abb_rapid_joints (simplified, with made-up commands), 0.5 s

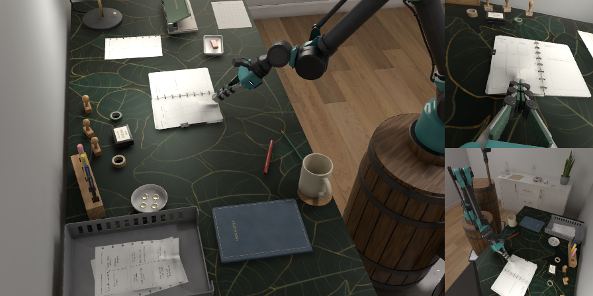R joints -33 33 149 20 45 -27, 787 402 52, 46 58 -67, 78 -62 0, 0. Camera -154 1241 1109, 51 -47 -72, -66 -75 3
MoveAbsJ [-32.5,33.1,149.3,20.1,45.3,-27.4], v10, fine, tool0;
g_MoveTo 0.0;

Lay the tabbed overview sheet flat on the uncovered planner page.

MoveAbsJ [-32.5,36.1,152.5,20.1,45.4,-27.4], v50, fine, tool0;
